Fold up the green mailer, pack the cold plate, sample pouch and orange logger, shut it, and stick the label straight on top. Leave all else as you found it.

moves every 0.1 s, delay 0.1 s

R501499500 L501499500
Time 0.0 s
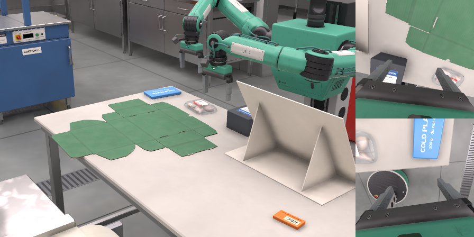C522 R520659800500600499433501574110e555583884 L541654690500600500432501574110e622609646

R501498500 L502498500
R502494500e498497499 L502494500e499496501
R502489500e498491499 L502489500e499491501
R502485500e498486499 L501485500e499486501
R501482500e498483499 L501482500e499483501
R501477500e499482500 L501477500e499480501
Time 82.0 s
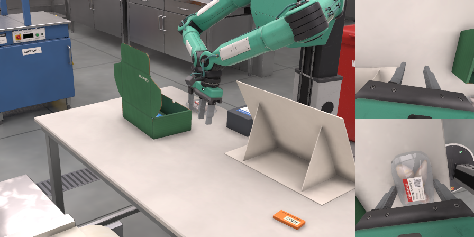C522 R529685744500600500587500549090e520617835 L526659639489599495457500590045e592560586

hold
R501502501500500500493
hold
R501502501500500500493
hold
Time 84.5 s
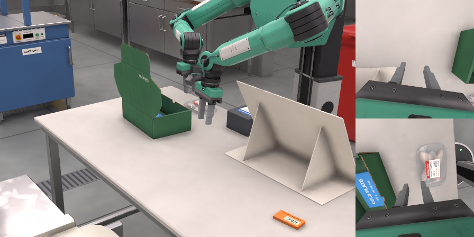C522 R516663733501600500586499550022e510611825 L526659639489599495457500590045e592560586

R501500501500500501493
hold
R501499501500500500494
hold
R501499500500500500497
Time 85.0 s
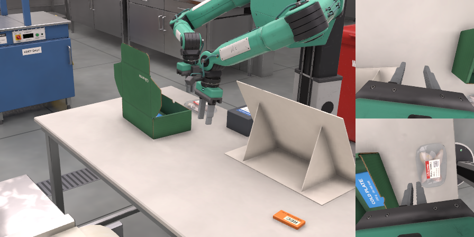C522 R516663733500600501586499550008e510611825 L526659639489599495457500590045e592560586

hold
R504502503499500500540
R510506509499501500540
R516510515500501500540
R518512516500501500540
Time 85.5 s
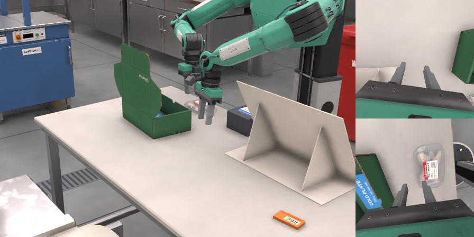C522 R519665735500600500587500550046e511611827 L526659639489599495457500590045e592560586

R518512516500501501540
R518512516500501500535
R516515514500501500500
R512521511
R507526506
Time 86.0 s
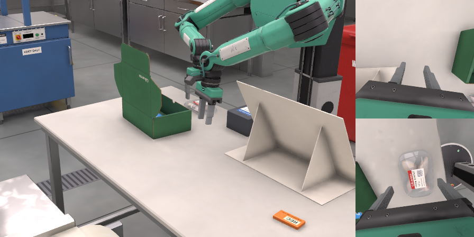C522 R527673743500600500588500548110e516613834 L526659639489599495457500590045e592560586

R503528503
R502525501
R501518500
R501511500
hold
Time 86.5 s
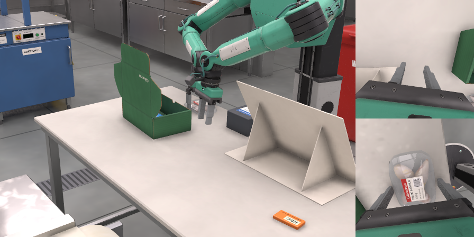C522 R528685744500600500588500548110e520617835 L526659639489599495457500590045e592560586

hold
hold
R501499501500500500497
hold
R501500500500500500497
hold
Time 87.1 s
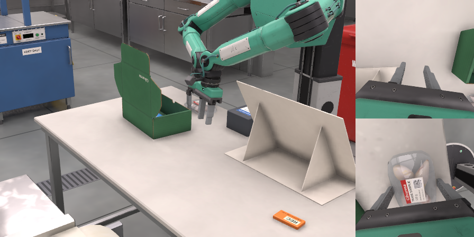C522 R529686744500600500588500548107e520618835 L526659639489599495457500590045e592560586

R500499500499500500497
R500499501
R501499501500500500497
hold
R501500500500500500497
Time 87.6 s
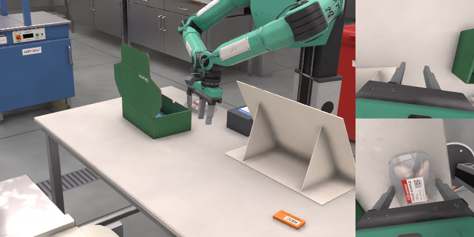C522 R528686744500600500588500548100e520618835 L526659639489599495457500590045e592560586

hold
R501499500500500500497
hold
R500499500500500500497
hold
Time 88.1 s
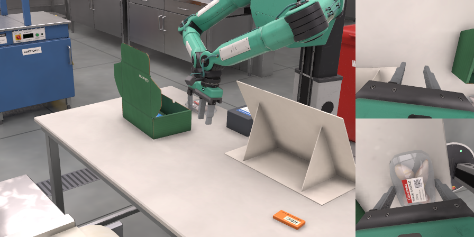C522 R529686744500600500588500548096e520618835 L526659639489599495457500590045e592560586

R501500501500500501497
R501500501
R501500501500500500497
R501492500
R500477500500500500497
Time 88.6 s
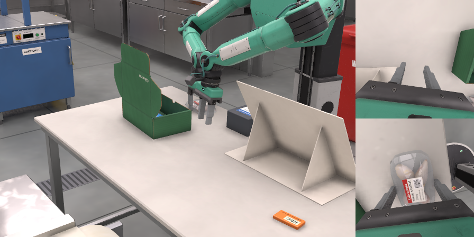C522 R528686744500600500588500548092e520618835 L526659639489599495457500590045e592560586

R496465497
R489462490500500500497
R480463481
R473465474500499500500
R468469471500498500497
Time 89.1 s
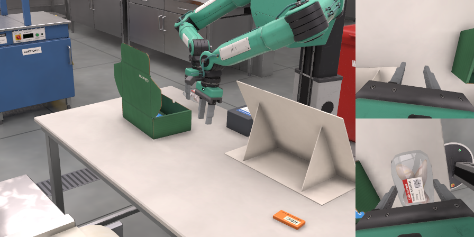C522 R524670739500600500588500548090e515613832 L526659639489599494457500590045e592560586

R466474469
R464480467
R463487465500499501500
R461493463500498501497
R461497463
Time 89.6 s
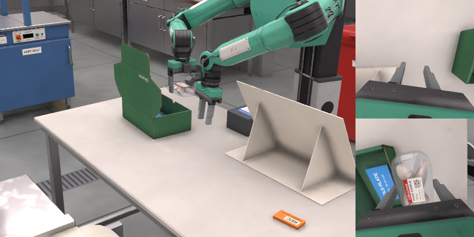C522 R505658723500600500587500550088e505608816 L526659639489599494457500590045e592560586

R461498463
R461499463500499501500
R468499470
R483499484499499501500
hold
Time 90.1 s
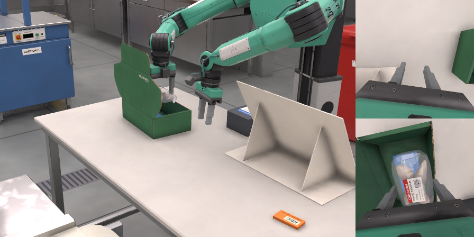C522 R484658703500600501585499552087e500605795 L526659639489599495457500590045e592560586

hold
hold
hold
hold
R500500501
